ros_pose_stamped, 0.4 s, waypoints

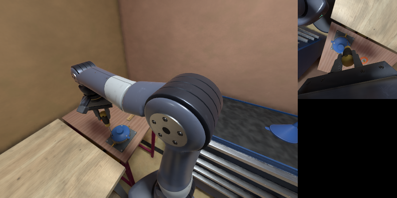R 403 189 231, 2 0 -100, 19 98 0, 31. Base. Camera 19 121 612, 71 -30 -64, -39 -92 0
pose: {position: {x: 0.4031, y: 0.1888, z: 0.2311}, orientation: {x: 0.093, y: 0.996, z: 0.000, w: 0.009}}
gripper: {position: 0.0306}
base: {forward: 0.0000, left: 0.0000, turn_left: 0.000}

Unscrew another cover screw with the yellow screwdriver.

pose: {position: {x: 0.4026, y: 0.1876, z: 0.2372}, orientation: {x: 0.195, y: 0.981, z: 0.001, w: 0.004}}
gripper: {position: 0.0212}
